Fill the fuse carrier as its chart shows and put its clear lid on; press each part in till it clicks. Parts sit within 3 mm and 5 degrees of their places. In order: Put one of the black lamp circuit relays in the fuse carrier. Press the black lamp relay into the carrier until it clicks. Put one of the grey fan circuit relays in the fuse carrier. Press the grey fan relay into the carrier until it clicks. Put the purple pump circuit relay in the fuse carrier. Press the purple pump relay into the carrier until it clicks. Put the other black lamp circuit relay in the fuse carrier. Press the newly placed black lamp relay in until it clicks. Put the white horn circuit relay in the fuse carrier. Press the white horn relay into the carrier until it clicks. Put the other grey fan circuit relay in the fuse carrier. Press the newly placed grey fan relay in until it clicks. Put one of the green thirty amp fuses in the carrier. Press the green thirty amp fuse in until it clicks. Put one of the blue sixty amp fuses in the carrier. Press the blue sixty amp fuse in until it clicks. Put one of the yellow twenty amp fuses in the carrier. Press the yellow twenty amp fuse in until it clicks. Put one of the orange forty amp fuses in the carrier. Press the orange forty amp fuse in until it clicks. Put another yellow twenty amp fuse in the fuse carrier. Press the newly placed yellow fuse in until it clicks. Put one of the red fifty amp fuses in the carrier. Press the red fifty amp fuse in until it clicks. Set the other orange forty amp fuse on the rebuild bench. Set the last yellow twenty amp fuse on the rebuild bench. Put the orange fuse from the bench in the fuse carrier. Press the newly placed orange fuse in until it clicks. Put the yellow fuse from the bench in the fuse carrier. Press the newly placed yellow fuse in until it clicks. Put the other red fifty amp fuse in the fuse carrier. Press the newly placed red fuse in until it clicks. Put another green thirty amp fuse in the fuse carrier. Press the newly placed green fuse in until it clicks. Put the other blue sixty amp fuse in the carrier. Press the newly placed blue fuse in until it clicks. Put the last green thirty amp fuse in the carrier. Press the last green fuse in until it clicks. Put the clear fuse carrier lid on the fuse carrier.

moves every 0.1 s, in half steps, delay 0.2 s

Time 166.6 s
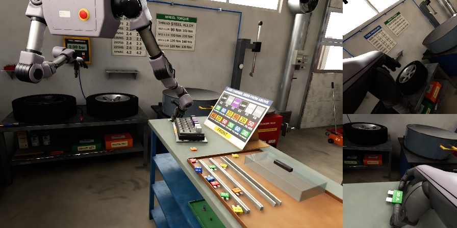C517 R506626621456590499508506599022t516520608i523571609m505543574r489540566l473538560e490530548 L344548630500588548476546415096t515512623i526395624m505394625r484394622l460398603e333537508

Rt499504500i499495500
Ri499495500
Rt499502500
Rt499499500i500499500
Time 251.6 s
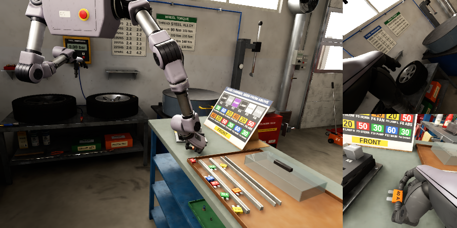C517 R537623505491590543599507508014t516526608i523565609m505543567r489540559l473538554e498505462 L344548630500588548476546415096t515512623i526395624m505394625r484394622l460398603e333537509

Rt501504499m500501500
Rt501503499m500500499l500501499
Rt501502499i500497499
R500498500502502500500t501503499m500500501r500500501l500500501
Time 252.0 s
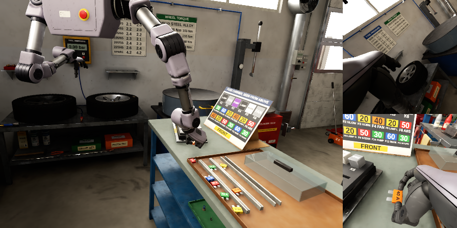C517 R537617504491590542599507508015t515525608i523565609m505544566r488542558l473539553e500499459 L344548630500588548476546415096t515512623i526395624m505394625r484394622l460398603e333537508

R499494504507508505500t501506498i500494497m500500501l500500501
R497490508514516510500t501509497i499492496m500500499r500500499l500501500
R498488512520522513500r500501498l500501499
R498488512522524515500t501510497i499491496m500501498l500501498
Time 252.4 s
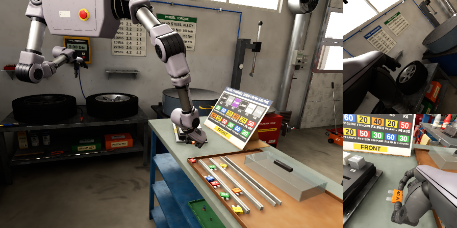C517 R537616505491589545600508506015t516526608i523565609m505544566r488542559l472539553e500499459 L344548630500588548476546415096t515512623i526395624m505394625r484394622l460398603e333537508

R496486515525526517500m500501498
R498486514525526517500r500500499
R496486515523526519500
R496486513523524519500
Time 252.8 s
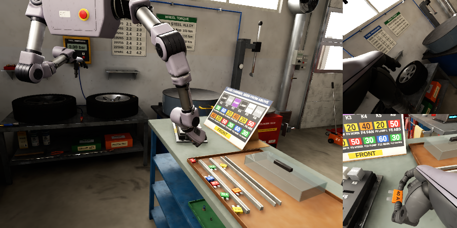C517 R536613508490580559598518491014t515526608i523565609m505545564r488543557l472540551e501498458 L344548630500588548476546415096t515512623i526395624m505394625r484394622l460398603e333537508

R496486513523524517500
R496488513523526517500
R496488515523526519500
R496488515525524519500
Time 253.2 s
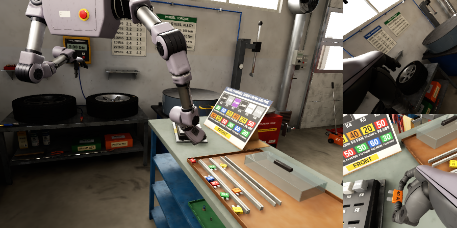C517 R536610511493568573592533478014t515526608i523565609m505545563r488543556l472540551e501497458 L344548630500588548476546415096t515512623i526395624m505394625r484394622l460398603e333537508

R496486515525524519500
R496488515525524519500
R496488515523524519500
R496488515523524519500
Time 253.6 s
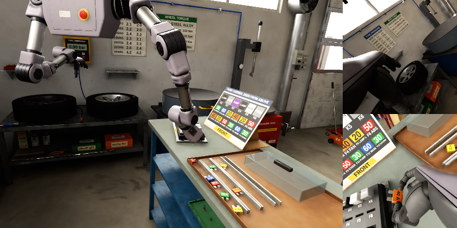C517 R535607515499554584582549470014t515526608i523565609m505545563r488543556l472540551e501497458 L344548630500588548476546415096t515512623i526395624m505394625r484394622l460398603e333537508

R494486515523524519500
R494486515525524519500
R496488515525524521500
R496488515525522521500
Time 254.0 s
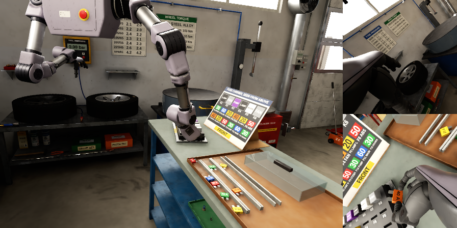C517 R535604518508540591569564466014t515526608i523565609m505545563r488543556l472540551e501497457 L344548630500588548476546415096t515512623i526395624m505394625r484394622l460398603e333537508

R496488517525522521500
R494488517525522521500
R494490517525522521500
R496490515523520519500
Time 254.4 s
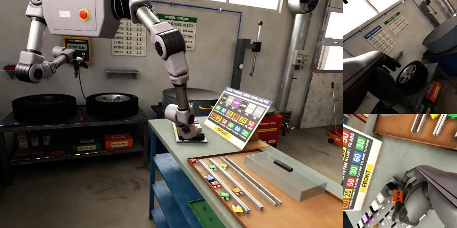C517 R534601521519525595553579469014t515526608i523565609m505545563r488543556l472540551e500497457 L344548630500588548476546415096t515512623i526395624m505394625r484394622l460398603e334537508

R496490517523520521500
R494490517525520521500
R494490517525522521500
R494490517525522521500t503509497
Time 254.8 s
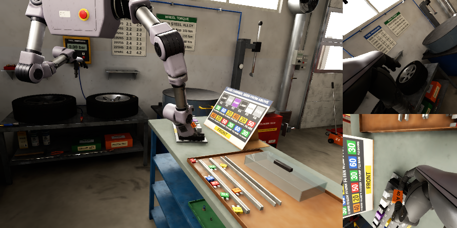C517 R534598525531512594536590476014t515526608i523565609m505545563r488543556l472540551e500498457 L344548630500588548476546415096t515512623i526395624m505394625r484394622l460398603e334537508

R496492517526520523500
R496492517526520523500
R496492517523518521500
R496494517523518521500
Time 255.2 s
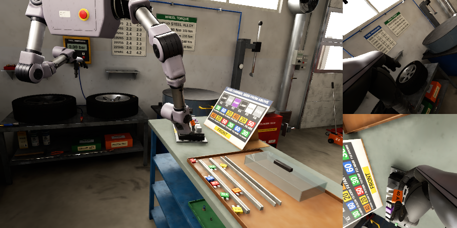C517 R533596528544501590519598490015t516526608i523565609m505545563r488543556l472540551e498499457 L344548630500588548476546415096t515512623i526395624m505394625r484394622l460398603e334537508

R497494519526520523500
R495494519526520523500
R495496519526518523500
R497496519525516521500
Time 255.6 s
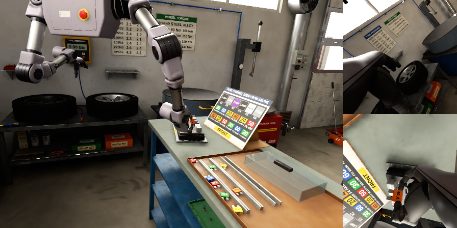C517 R533594531556494583503600505015t517526608i523565609m505545563r488543556l472540551e497501458 L344548630500588548476546415096t515512623i526395624m505394625r484394622l460398603e334537508

R499498510516510514500
R499500504
R500500500
hold
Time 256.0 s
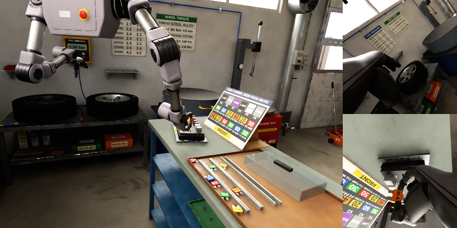C517 R533593534566490574491597521015t517526608i523565609m505545563r488543556l472540551e496503459 L344548630500588548476546415096t515512623i526395624m505394625r484394622l460398603e334537508

R500500502500502502500
R499498508509508509500
R496498515519514517500
R497498519525518521500
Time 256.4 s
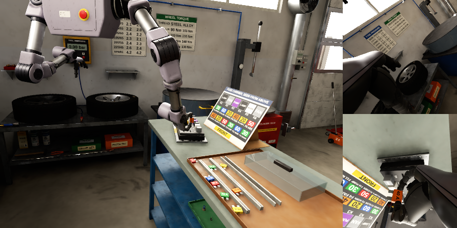C517 R533593534567490574490597522015t517526608i523565609m505545563r488543556l472540551e496503459 L344548630500588548476546415096t515512623i526395624m505394625r484394622l460398603e333537508

R497498519526518523500
R497498519526518523500
R497498521526516523500
R497500521526516523500
